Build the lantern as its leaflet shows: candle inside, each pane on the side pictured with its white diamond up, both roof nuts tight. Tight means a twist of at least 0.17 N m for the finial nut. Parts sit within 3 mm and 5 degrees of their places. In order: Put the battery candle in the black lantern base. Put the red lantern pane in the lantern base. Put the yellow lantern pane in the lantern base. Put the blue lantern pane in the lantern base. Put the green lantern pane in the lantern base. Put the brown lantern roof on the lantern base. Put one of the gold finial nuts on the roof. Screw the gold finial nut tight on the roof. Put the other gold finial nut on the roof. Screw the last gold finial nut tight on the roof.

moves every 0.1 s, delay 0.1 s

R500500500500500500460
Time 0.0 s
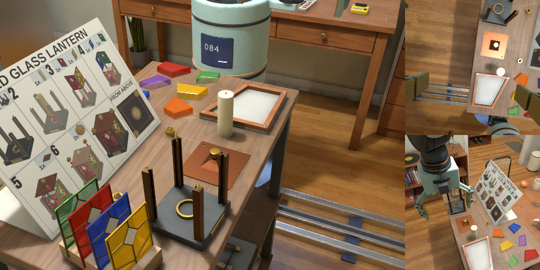C537 R543568443500600500409500542176e532422543

R495507502500500500460
R487517506500501500460
R478529510500501500460
R472536513500502500460
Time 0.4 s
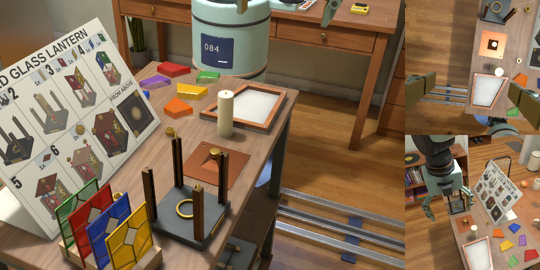C537 R539573445500600500409500543147e531422542

R468539515500502500460
R468539515499502500460
R468539515499502501460
R468540515500502501465
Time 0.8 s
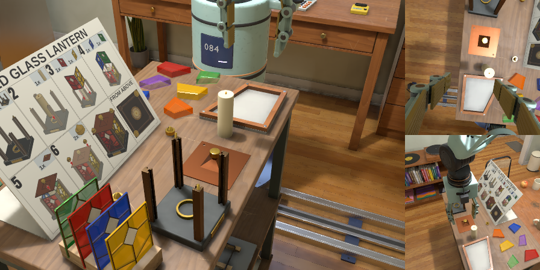C537 R526590451501600500411501545090e526424538

R472542513
R478543510500501501500
R486538507
R494529503
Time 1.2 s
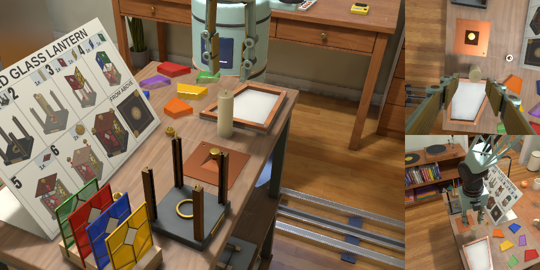C537 R516606456502600500411501546062e519429529

R499516502
R500507500
hold
hold
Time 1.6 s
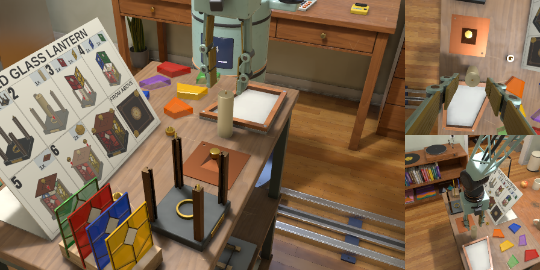C537 R515614456501600501412501547062e518432523

R500501500
R500509500
R500518499
R500523499
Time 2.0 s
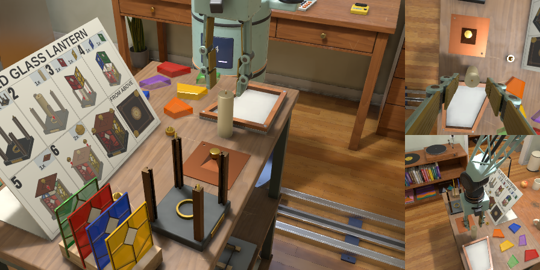C537 R514616456500600500412500547062e519433522

R500522500
R500516501
R500511500
R500505500
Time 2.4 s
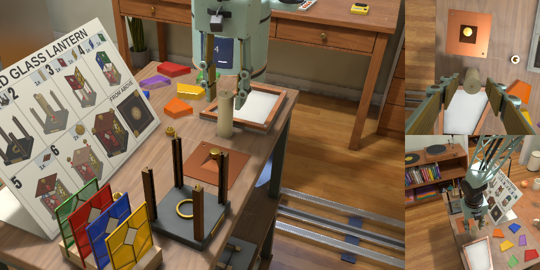C537 R514625456500600501412500547062e518438515

hold
hold
R500499500499500500460
R500500500500500500460
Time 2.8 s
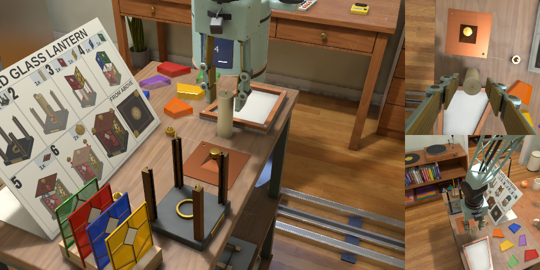C537 R514625456500600500412500547062e518438514

R500500500500500500460
hold
R500500500500500500460
R500500500500500500462
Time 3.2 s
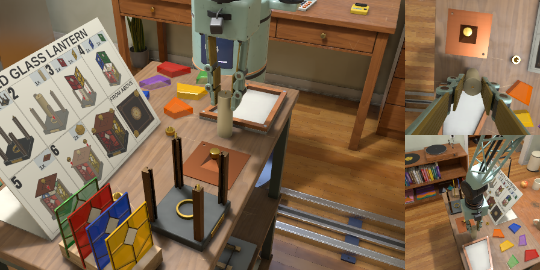C537 R514625456500600500412500547037e518438515

hold
hold
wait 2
R500484500
R500467500
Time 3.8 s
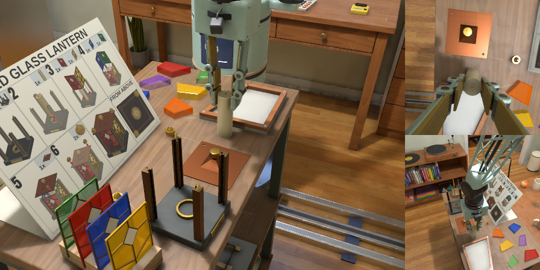C537 R514625456500600500412500547036e518438514

R500452501
R500447500
R500444500
R500443499
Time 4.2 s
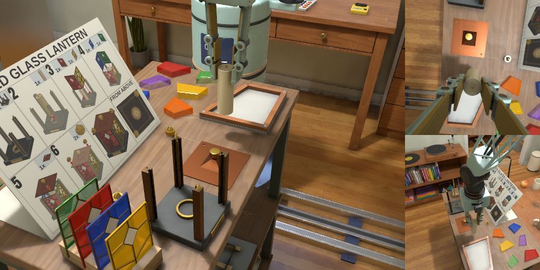C537 R514605456500600499412501547036e519429528

R498446493
R495450484
R490464469
R486480455
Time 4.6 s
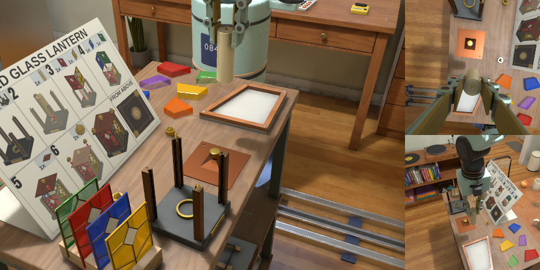C537 R513583452500600499411501547036e520422542

R483493446
R483499444
R483501445
R482502445
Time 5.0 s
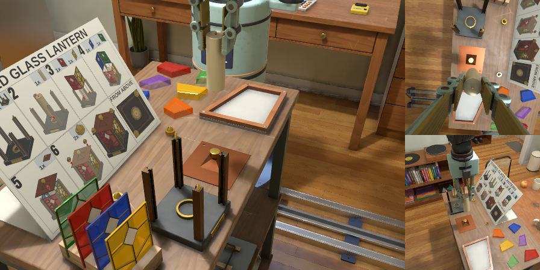C537 R507579430501600502412500547036e516429529

R482501445
R482502444
R483502444
R483504445
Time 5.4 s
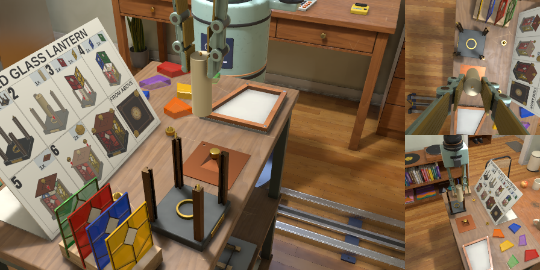C537 R499579408501600502412500547036e512440513

R484512449
R486524456
R491540472
R497552489
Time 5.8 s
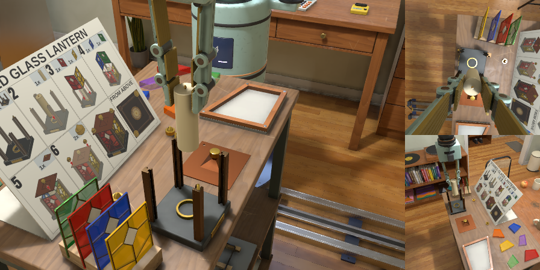C537 R494585388501600503411500547036e508455496

R500558499
R500556500
R500549500
R500539500
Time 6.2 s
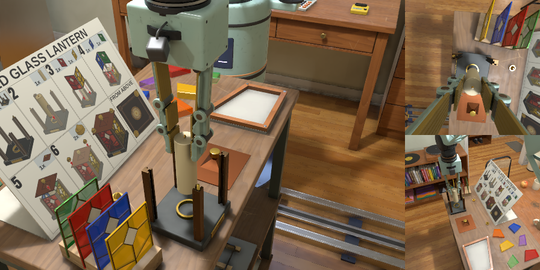C537 R493608387501600501411500547036e507463488

R500523501
R500511501
hold
R500501500
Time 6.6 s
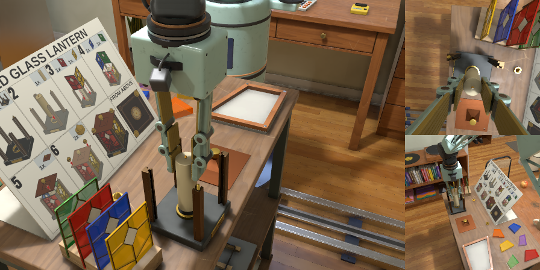C537 R493617387501600500412500547036e507468485

hold
hold
R500501499
R500503499
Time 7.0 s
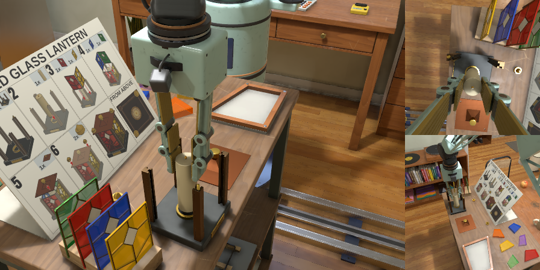C537 R493617387500600500412500547036e507468485

R500505499
R500506500
R500506500
R500506500
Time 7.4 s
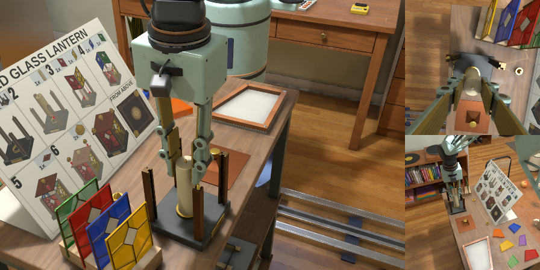C537 R493619387500600500412500547036e507469484

R500504500
hold
hold
R500500500500500500519
hold
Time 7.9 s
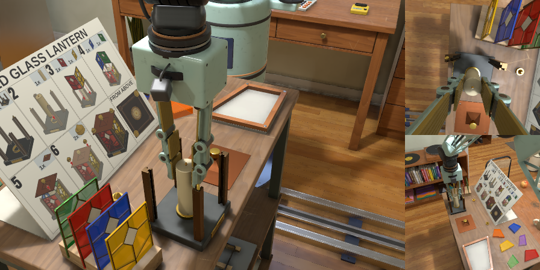C537 R493620387500600500412500547036e507469483

hold
hold
hold
hold
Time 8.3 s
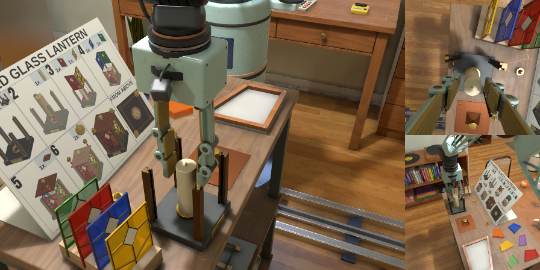C537 R493620387500600500412500547055e507469483

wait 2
R500487500
R500472500500500500465
R498457499
R493455496500501500500
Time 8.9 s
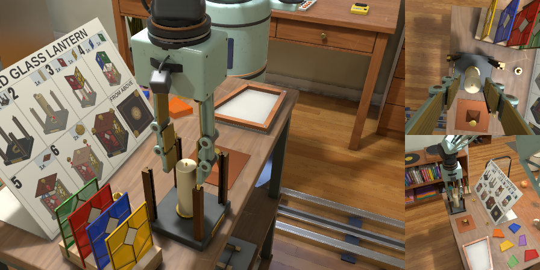C537 R493615387500600500412500547055e507467485

R478469489500502500500
R463485481501503500500
R454498476501503500500
R453501475501503500500
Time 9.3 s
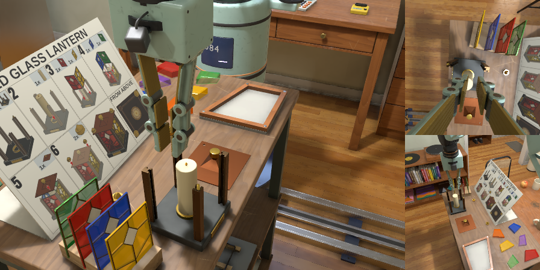C537 R485601382500600499413500549020e503465487

R453501475499503500500
R453504475499503501500
R456509478499503501500
R463516480499503501500
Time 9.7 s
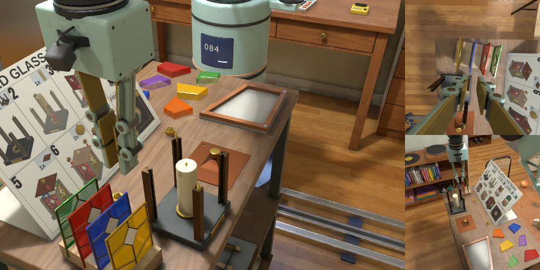C537 R468601373501600501415500552020e492478480

R476522486
R489520494
R498512498
hold
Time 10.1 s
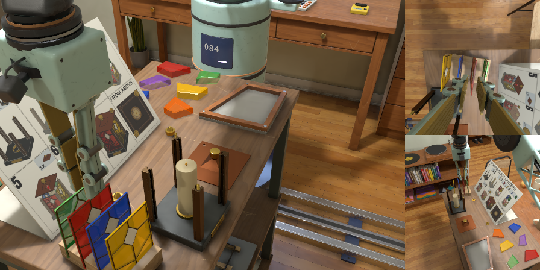C537 R455608366501600501416500555020e485489474

hold
hold
R500511500
R500521500
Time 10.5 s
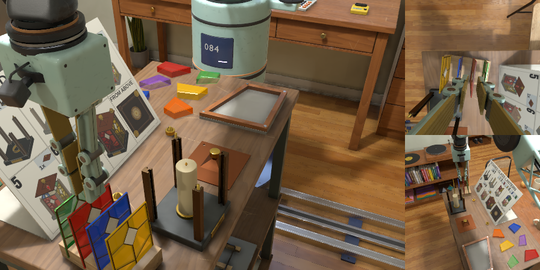C537 R455609366500600500416500555020e486489474

R500526500
R500521500
R500511500
R500504500
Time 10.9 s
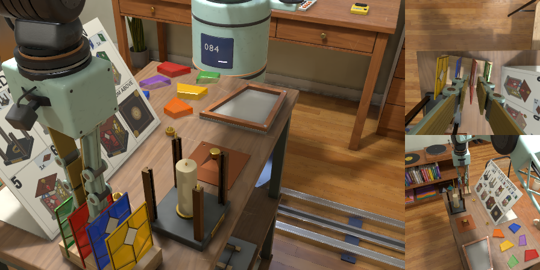C537 R455618366500600500416500555020e485492472

hold
R500499500500501500479
hold
R500500500500500500500
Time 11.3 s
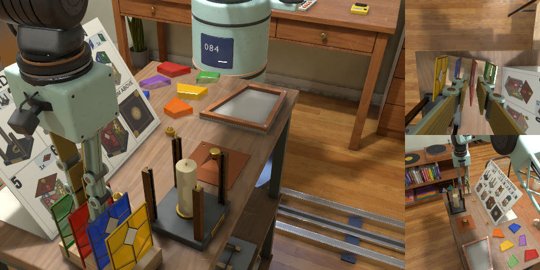C537 R455619366500600500416500555020e485493472

hold
hold
R500500500
hold
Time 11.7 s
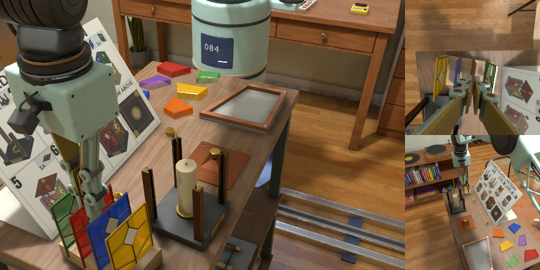C537 R455619366500600500417500555003e485493472

hold
R500485500
R500469500
R500453500
R500449500
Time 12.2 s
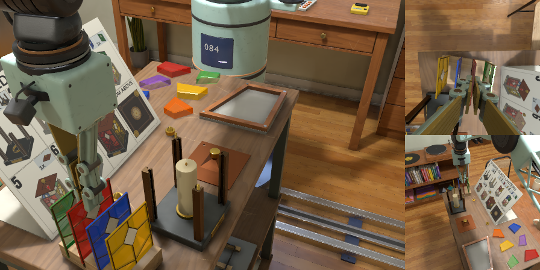C537 R455616366500600500417500555003e486490474

R500446500
R502444501
R508449502
R518455506501499500500
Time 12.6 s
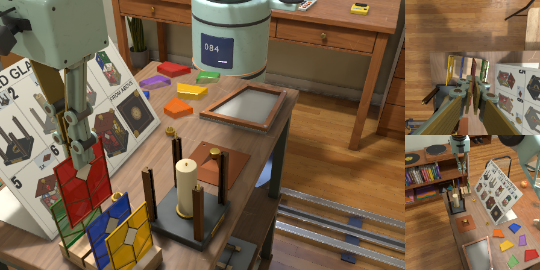C537 R455591366500600499417500555003e487482478

R534471510500498500500
R546487514501497500500
R552497515501497500500
R553500515501497500500
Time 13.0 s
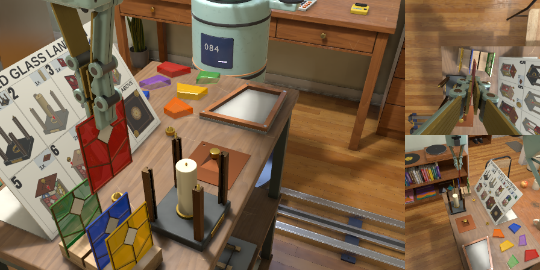C537 R468578370500600499415500553003e495471484

R553499516501497499500
R553499515501497499500
R551500515501497499500
R546502514501497499500
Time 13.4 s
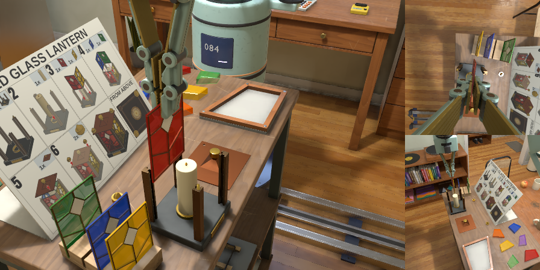C537 R487578376499600499413500550003e507461490

R532509510
R516516505
R505516501
R501510500
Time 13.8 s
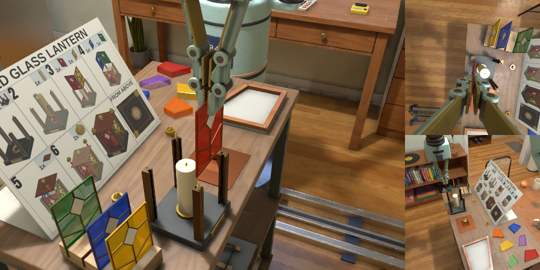C537 R504582381498600499412499547003e515458493

hold
hold
hold
R500501500
R500504500
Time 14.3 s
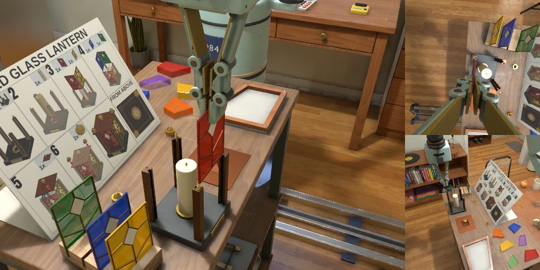C537 R504584381500600500412500547003e514459492

R500506500
R500505500
hold
hold
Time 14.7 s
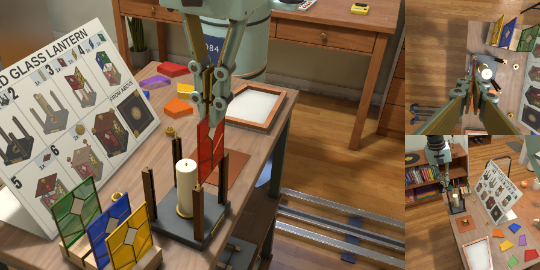C537 R504586381500600500412500547003e514459491

hold
R500515500
R500532500
R500549499
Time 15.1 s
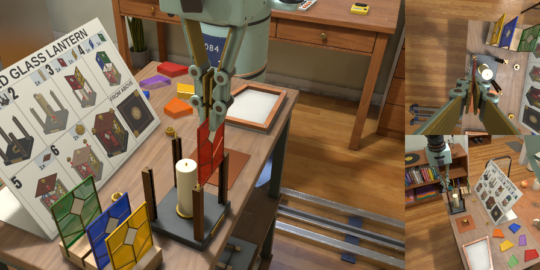C537 R504590381500600500412500547003e514460491

R500552500
R500548500
R500540501
R500526500
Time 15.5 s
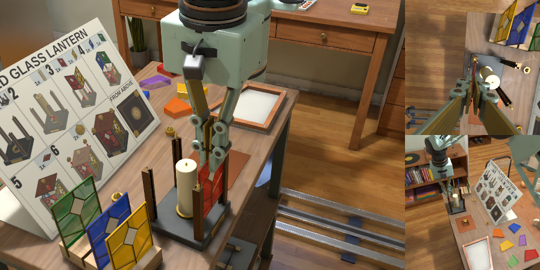C537 R504609381500600501412499547003e514468484

R500515501
R500506501
hold
hold
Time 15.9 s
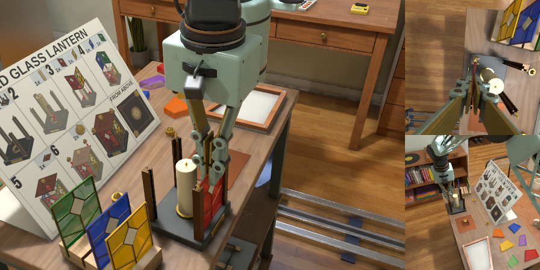C537 R504617381500600500412500547003e513470482

R500500500500500500514
hold
hold
hold
hold
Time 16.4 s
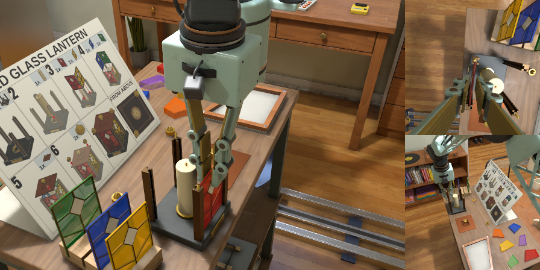C537 R504617381500600500412500547020e513470482

hold
hold
hold
R500486499
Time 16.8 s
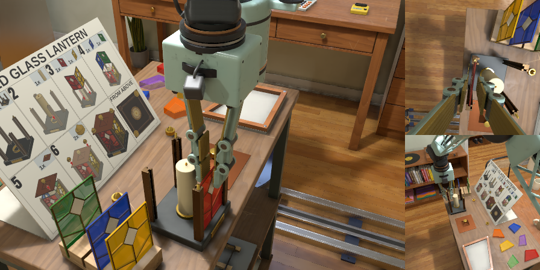C537 R504617381500600500412500547020e513470482

R498473498
R488468491500501500500
R476476481500502500500
R465489473501503499500
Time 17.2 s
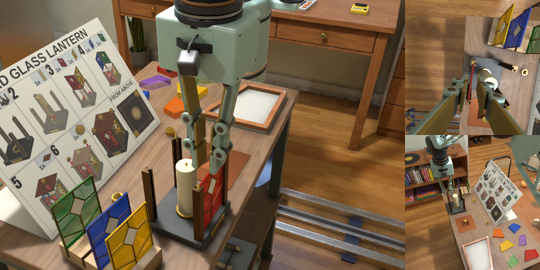C537 R501606379500600499412500548020e513468484

R460496470501503499500
R457502467500503500500
R457503467500503501500
R459504469499504501500
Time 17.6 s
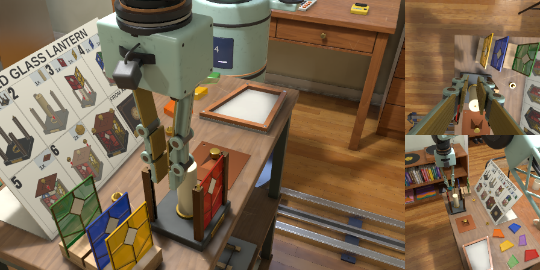C537 R485604366501600501414500551020e504479477

R462508471
R474513480498502501500
R487517490
R496513497
